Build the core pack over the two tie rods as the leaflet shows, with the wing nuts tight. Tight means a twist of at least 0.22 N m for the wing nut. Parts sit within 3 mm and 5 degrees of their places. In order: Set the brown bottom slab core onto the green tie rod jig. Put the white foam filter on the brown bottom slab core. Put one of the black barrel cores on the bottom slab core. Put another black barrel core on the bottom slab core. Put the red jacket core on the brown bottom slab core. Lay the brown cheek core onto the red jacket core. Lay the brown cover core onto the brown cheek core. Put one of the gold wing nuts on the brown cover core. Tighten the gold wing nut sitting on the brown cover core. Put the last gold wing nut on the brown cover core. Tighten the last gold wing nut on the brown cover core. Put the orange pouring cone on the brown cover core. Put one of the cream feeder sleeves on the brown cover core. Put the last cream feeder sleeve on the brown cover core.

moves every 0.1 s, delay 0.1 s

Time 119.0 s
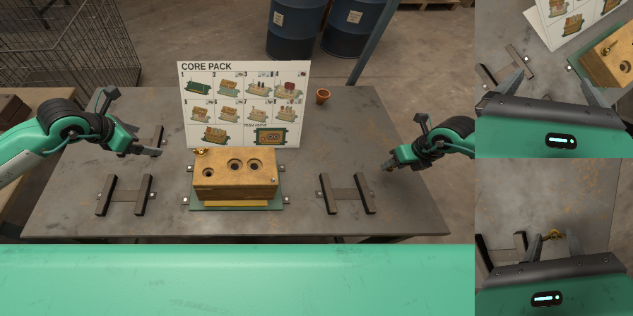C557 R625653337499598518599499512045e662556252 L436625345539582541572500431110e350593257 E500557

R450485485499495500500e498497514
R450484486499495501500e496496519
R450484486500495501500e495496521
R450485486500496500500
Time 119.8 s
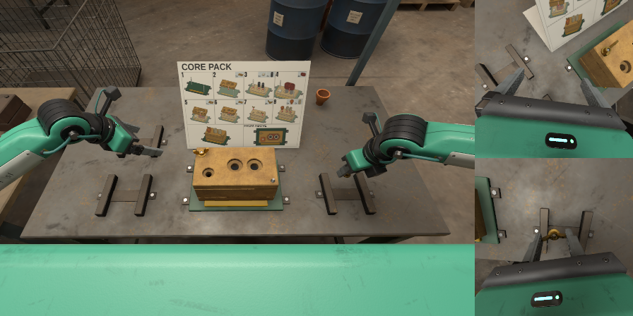C557 R581640325496598517596499526045e658555269 L436625345539582541572500431110e350594257 E500557

R450485485499495501500e477496544
R451484486499495500500e474496546
R451485486500495500500e469497547
R450485486500495500500e464496548
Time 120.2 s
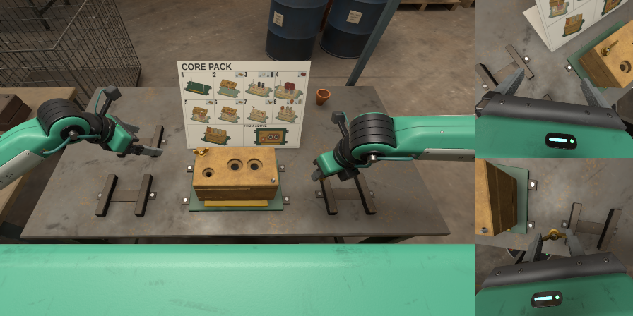C557 R559633319495599516594499533045e649554288 L436625345539582541572500431110e350594257 E500557

R453485486500495501500e461497545
R455487486500496501500e460496541 Le501503500
R467496490500497500500
R480503494500498500500
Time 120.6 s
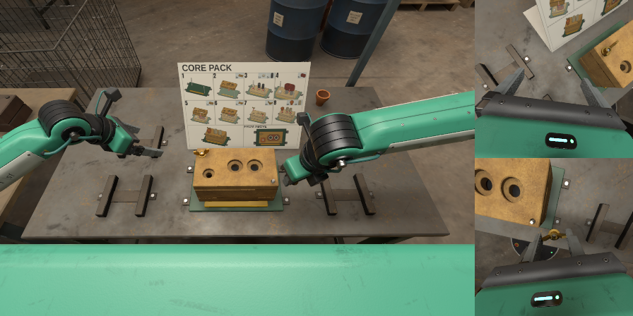C557 R537628314493598516592500540045e632553308 L436626345539582541572500431110e350594257 E500557

R491503496
hold
hold
hold
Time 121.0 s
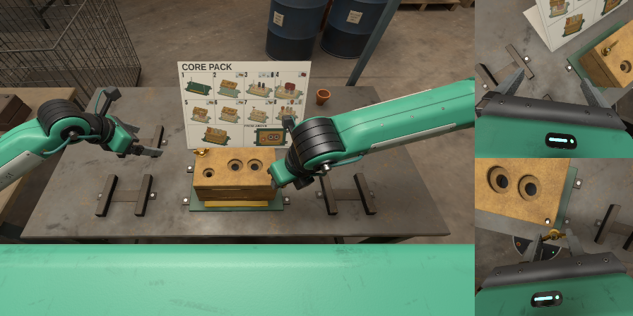C557 R532628312493599516591500542045e626554313 L437626345539582541572500431110e350594257 E500557

hold
hold
R502500499
hold
R502500499
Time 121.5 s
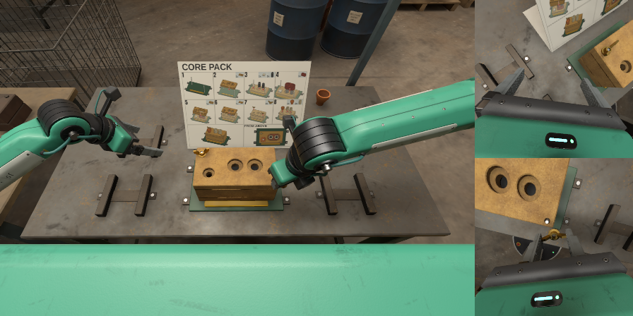C557 R532628312493598516591500542045e626554313 L437626345539582541572500431110e351594257 E500557

hold
hold
hold
R494500504
R488501510
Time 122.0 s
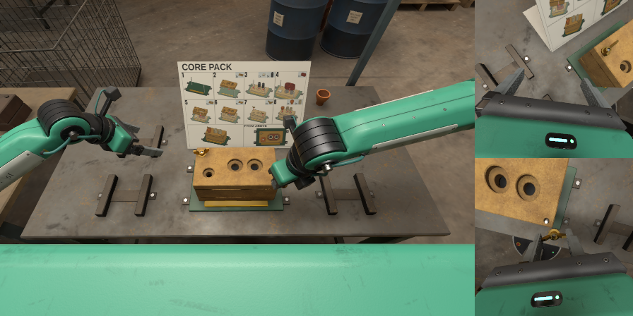C557 R532629312493598516591500542045e626554312 L437626345539582541572500431110e350594257 E500557

R487502511
R490503508
R495503503
R499503499
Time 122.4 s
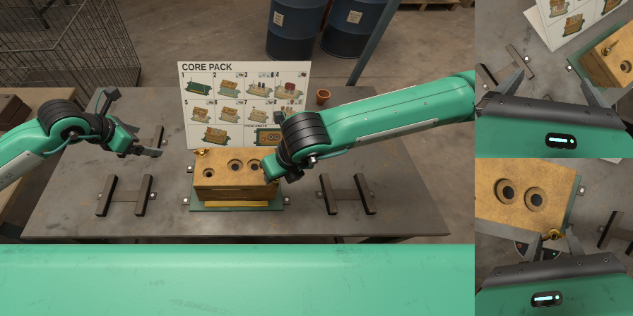C557 R527630317493599516591500542045e621555316 L437626345539582541572500431110e351594257 E500557

R501504498
R502504499
R501503499
R500501499
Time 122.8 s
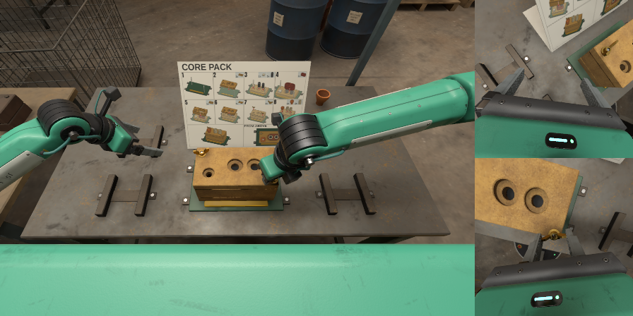C557 R527632317493598516591499542045e621556317 L436626345539582541572500431110e350594257 E500557

hold
hold
R501499499
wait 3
R500499499500500500512
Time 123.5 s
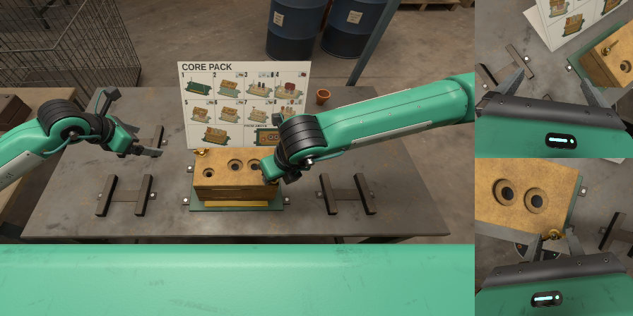C557 R527632317493598516591500542045e621556316 L437626345539582541572500431110e351594257 E500557

hold
hold
hold
R501500499499500499500
R501501498494500498500
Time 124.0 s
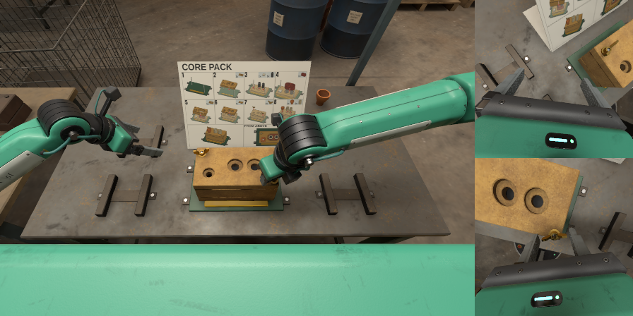C557 R527632317493599516591499542057e621556317 L437626345539582541572500431110e350594257 E500557

R499501501491500496500
R494500508490500495500
R488500509491500496500
R483499503
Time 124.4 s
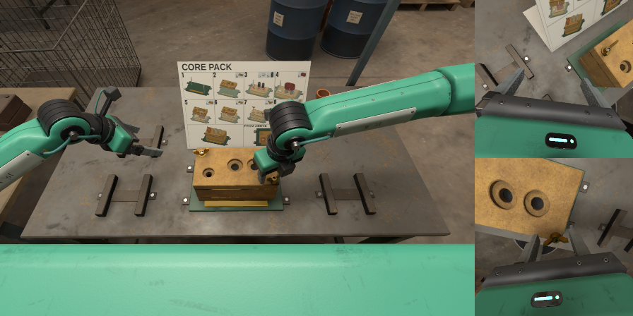C557 R525632319499600503591500542057e617556319 L436626345539582541572500431110e350594257 E500557

R487499494499499500500
R503499485500496500500
R514500479500494500500
R512500474500493501500e508499495
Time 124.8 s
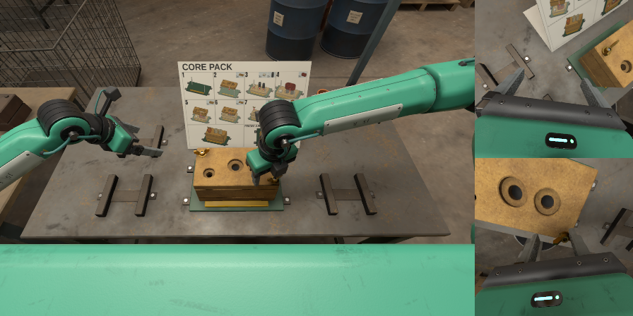C557 R522632317500600500590500544057e612556322 L437626345539582541572500431110e351594256 E500557

R502500473500493500500e498499502
R489500480500493500500e484502508
R480500491500493500500e478502512 Le500501501
R478500505500493500500
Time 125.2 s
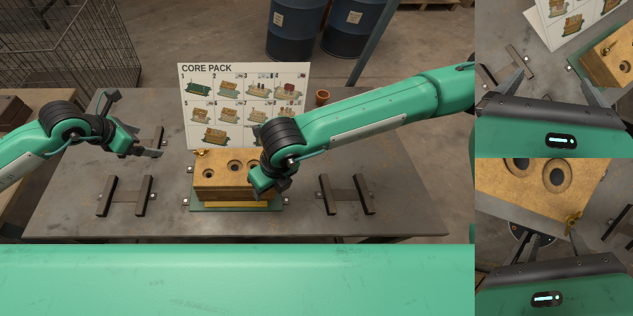C557 R521634307500600500584500555058e611558322 L436627345539582541572500431110e350595257 E500557

R483499515500493500500
R493498522500493501500
R506499520500493501500
R518500512500494500500
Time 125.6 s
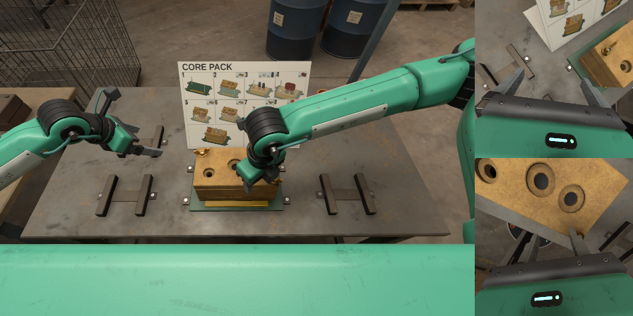C557 R516633314500600500577500563056e605556325 L437626345539582541572500431110e351594257 E500557

R524500502501494500500
R525500490501493500500
R521500480500493500500
R511500474500493500500e504497497
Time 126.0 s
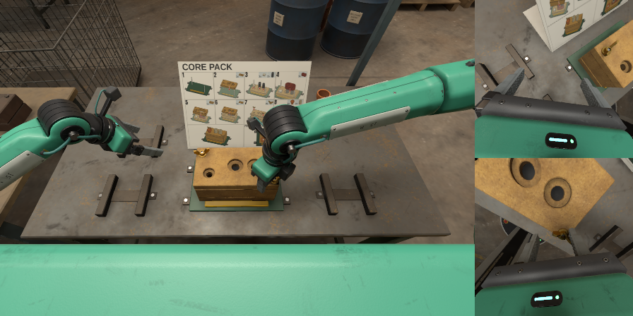C557 R525633313500600500571500571057e614555321 L437626345539582541572500431110e351594257 E500557

R498499476500493499500e491497506
R485499485500493499500
R478499495500493500500
R478500508500494500500
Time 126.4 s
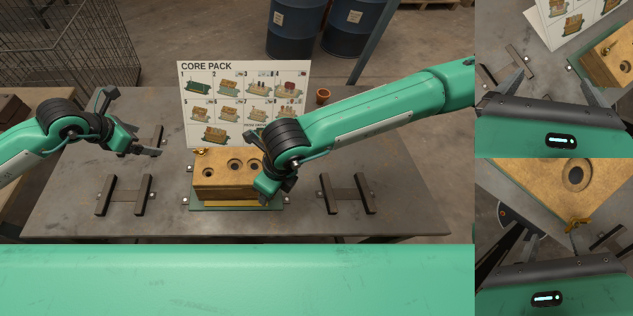C557 R522632305500600500562500578057e611554322 L436625345539582541572500431110e350593257 E500557

R485500517500493500500
R498499521500493501500
R511499518500493501500
R522499509500493500500
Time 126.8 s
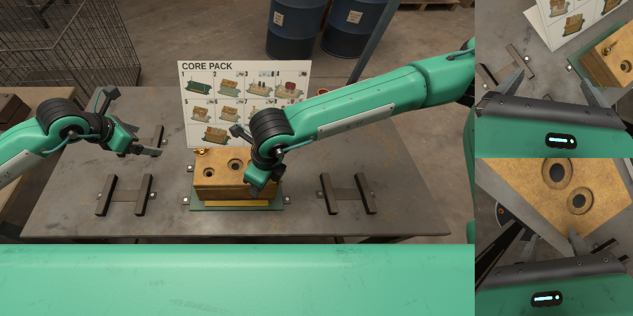C557 R518632312500600500554500584056e607554325 L437625345539582541572500431110e351593257 E500557

R527500499500493500500
R525500487501493500500e522494488
R518500479501493500500e514496492
R506499476500494499500
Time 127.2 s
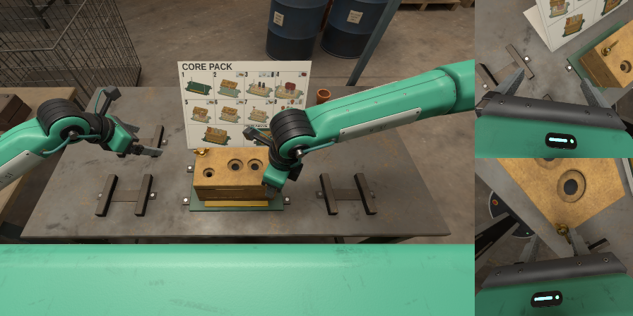C557 R527633310499600500544500590057e616553319 L437626345539582541572500431110e350594257 E500557

R493500479499494499500
R481500487499493500500
R477500499500493500500
R480499510500493500500
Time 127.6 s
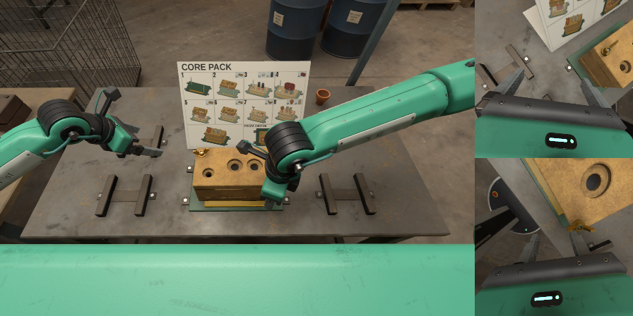C557 R523633304500600500535500594057e612554322 L436626345539582541572500431110e350594257 E500557

R488499518500493500500
R503499520500493501500
R516500516500493501500
R526500507501493501500e526493486
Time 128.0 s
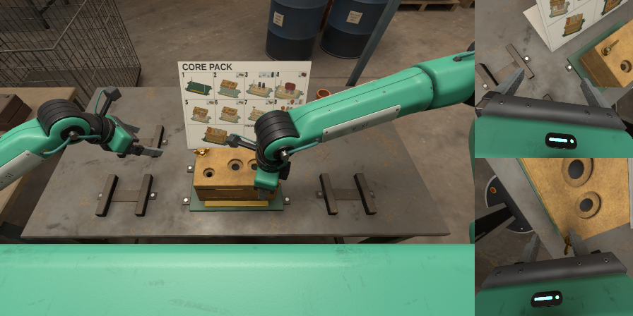C557 R521633312500600499525501597056e609553324 L437626345540582541572500431110e351594257 E500557

R528500497501493500500
R524499486500493500500
R514499479500493500500
R500499477500494499500
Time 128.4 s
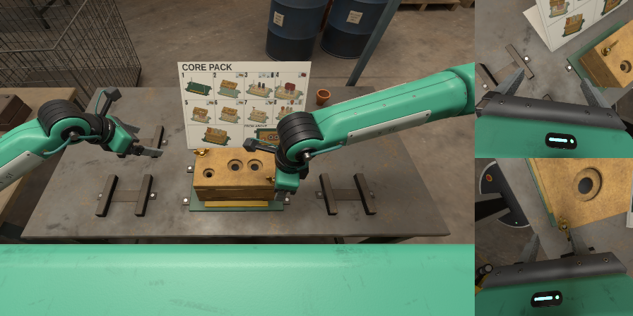C557 R531633309499600500514500599057e619552318 L437626345539582541572500431110e350594257 E500557

R488500481500494499500
R479500491500493500500
R477500502500493500500
R482500513500493500500
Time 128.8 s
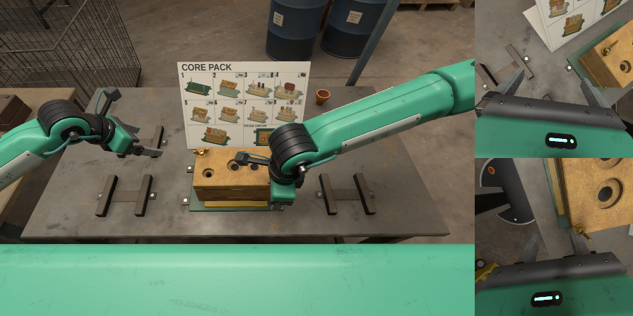C557 R525634304500600500504500600057e613553321 L436626345539582541572500431110e350594257 E500557

R493499519500493500500e496493503
R509499519500493500500 Le501503501
R521500515500493501500
R528500506500493501500
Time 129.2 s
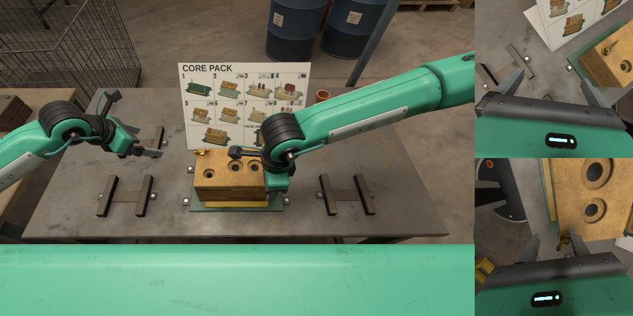C557 R524634312500600500493500600056e611551323 L437626345540582541572500431110e351593257 E500557

R528499496501493500500
R521499485501494499500e516494490
R509499479500494499500
R494500478500494499500
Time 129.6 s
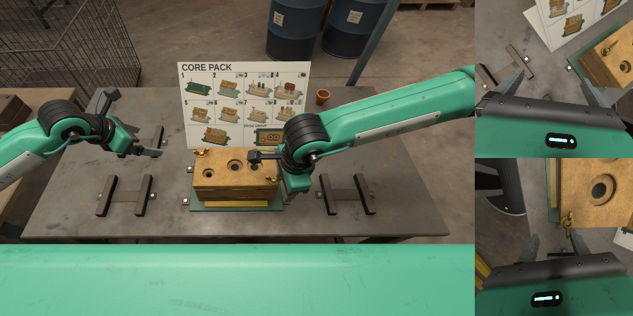C557 R533634309500600500483500599058e621550316 L436626345539582541572500431110e350594257 E500557

R484500483500493499500
R477500493499493500500
R478500504499493500500
R487499515500493500500
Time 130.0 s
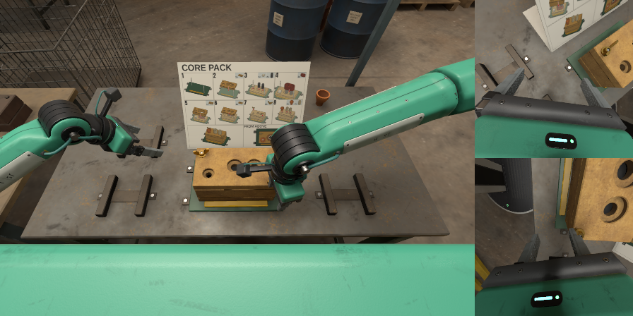C557 R526634305500600500473500596057e614551321 L436626345539582541572500431110e350594257 E500557

R500499521500493501500
R514499520500493501500
R518500516501494500500
R510500510501497500500
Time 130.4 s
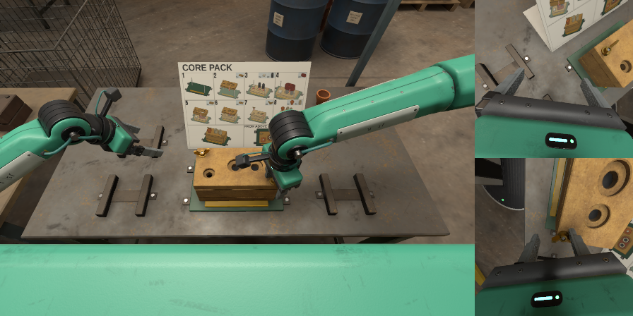C557 R528634313500600500463500593057e615550320 L437626345539582541572500431110e351594257 E500557

R500500506
R494499505
R494499504500501500474
R497499502500505500500e497499502
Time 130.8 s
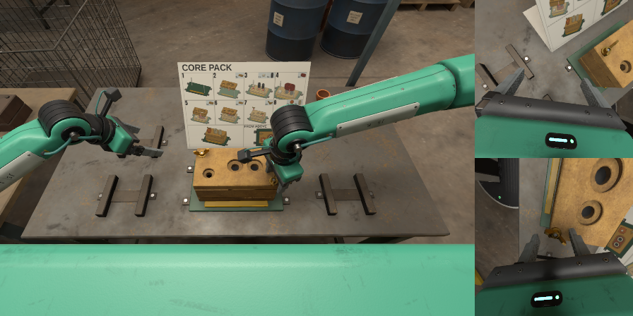C557 R528634316500600500462500592057e616550320 L436626345539582541572500431110e350594257 E500557

R500499500500515500500e498499501
R502499499500532500500
R501500499501544500500
R500500499501549500500e503509499
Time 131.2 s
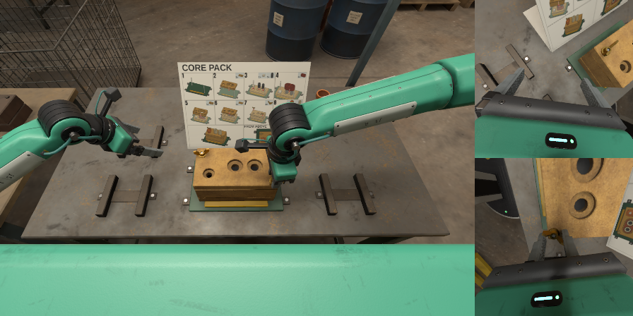C557 R527634317500600500496500600031e615550320 L436626345539582541572500431110e350594257 E500557

R500499500500550501500
R500499500500550501500e503507499
R501499500500542500500
R500499499500523500500
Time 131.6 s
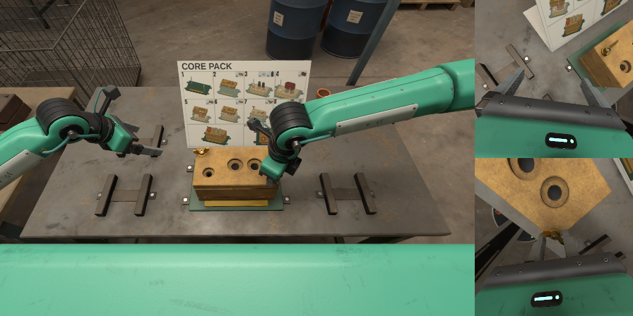C557 R527634317500600500564500577032e617554319 L436625345539582541572500431110e350594257 E500557

hold
hold
R500499499501501500500
hold
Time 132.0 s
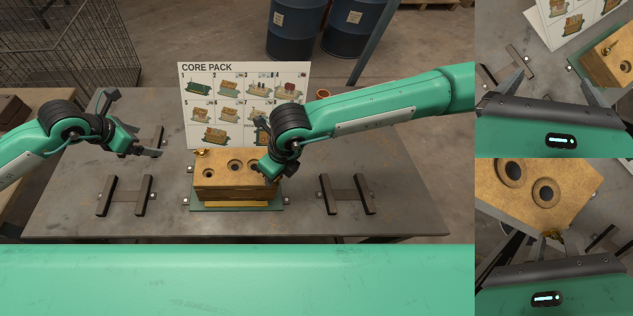C557 R527634317500600500573500568033e617555319 L436626345539582541572500431110e350594257 E500557

hold
R500499499500501500525
hold
hold
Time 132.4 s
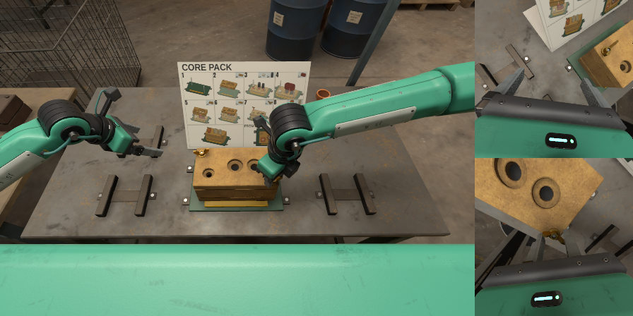C557 R527634317500600500573500568047e617555319 L437626345539582541572500431110e350594257 E500557

R501500499
R501496499
R501485499
R506476503501501500500
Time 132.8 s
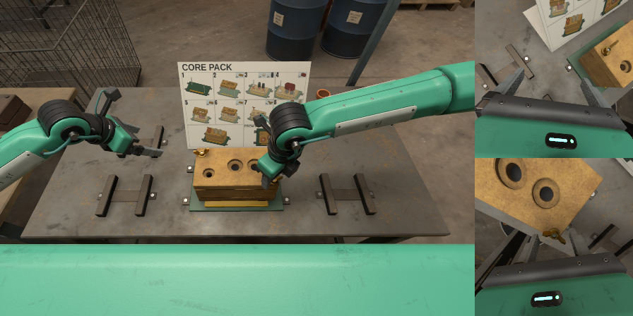C557 R527632317500600500574500568058e617554319 L437626345539582541572500431110e350594257 E500557

R517475512502503502503
R528480520503506503505e531487477
R536486526504508504500
R540491530505509504500
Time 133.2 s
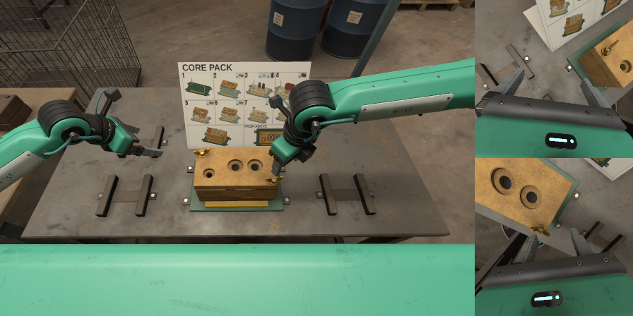C557 R535623323497600504578500563063e625549313 L437626345539582541572500431110e351594257 E500557

R541494532506509504500
R540494532506509503505
R541493532506510503500
R540494533507510503503e520500473
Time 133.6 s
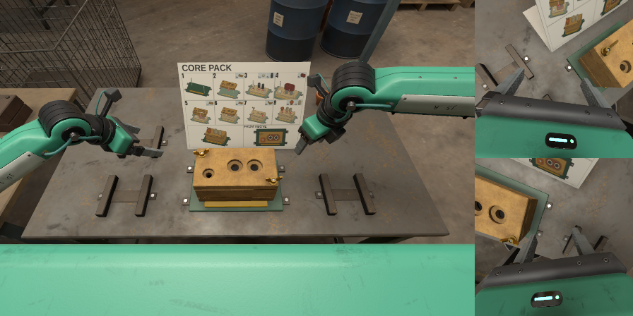C557 R553621338492599513586500551068e641549298 L436626345539582541572500431110e350594257 E500557

R538497535507509503500e515500478
R536499538507509503500
R533501541507510503500
R529505543507511503505
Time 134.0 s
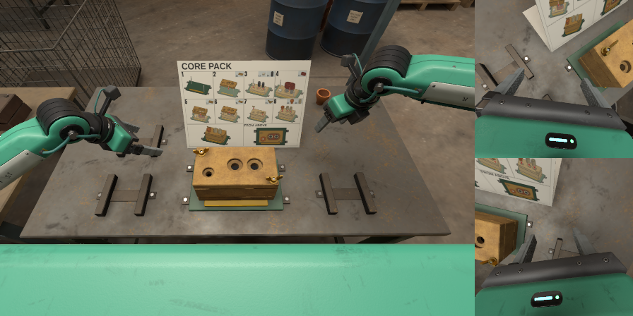C557 R568618352490597523592500540071e649548287 L436625345539582541572500431110e350594257 E500557

R525509544508511502500
R520512545508510501500e493506512
R516515547508509501500e489506517
R513517547508509502503e486508520
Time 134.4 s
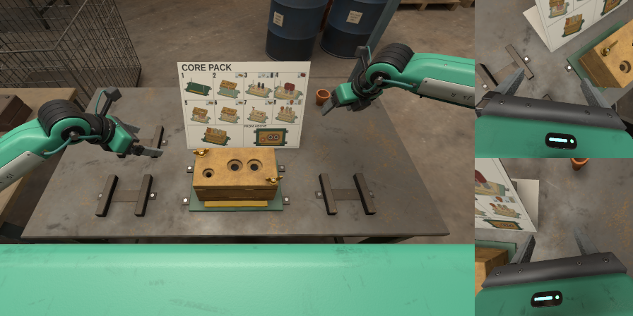C557 R581625375492593536597499523076e648553288 L436626345539582541572500431110e350595257 E500557

R510519548507510501500
R509518547507510501500
R508519547508509501500
R509519547508509500503
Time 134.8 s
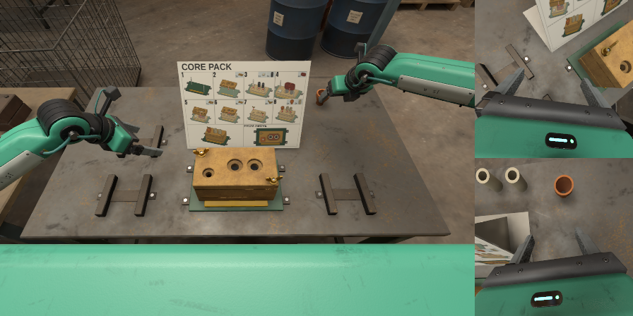C557 R586632396496589546600500508079e642556297 L436625345539582541572500431110e350594257 E500557

R508519546508509500500e474513526
R508519546508509500500
R508518545507509499500
R507517540506508499500
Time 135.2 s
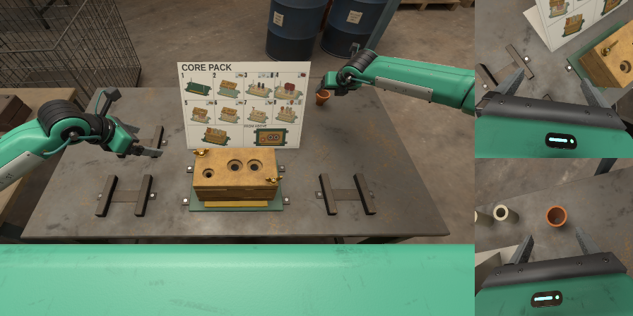C557 R591641417504583555600499495082e632563307 L436626345539582541572500431110e350594257 E500557

R504512531506506500500
R502507520504505500503
R500503508
hold
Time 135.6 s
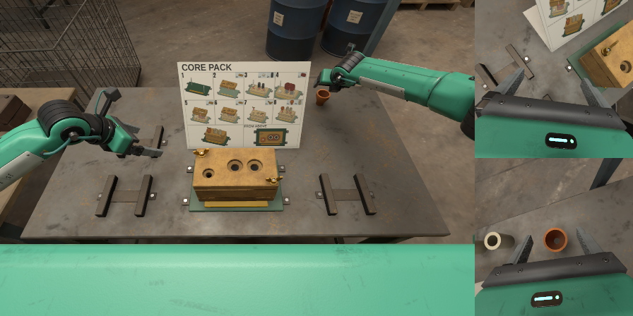C557 R594646429509580559599499486085e622569314 L436626345539582541572500431110e350594256 E500557

R499499498501500500500
hold
R500500499
hold
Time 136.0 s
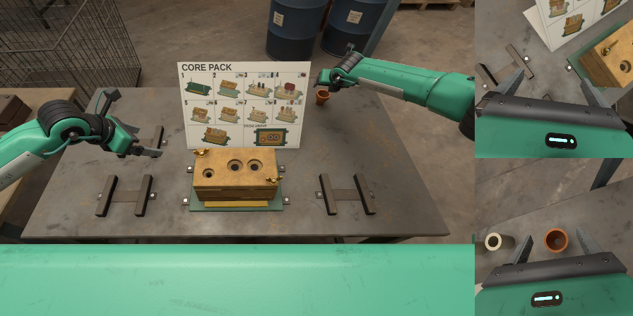C557 R593646429509579560599499486085e621569314 L436626345539582541572500431110e350594256 E500557

hold
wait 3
R500498498
hold
hold
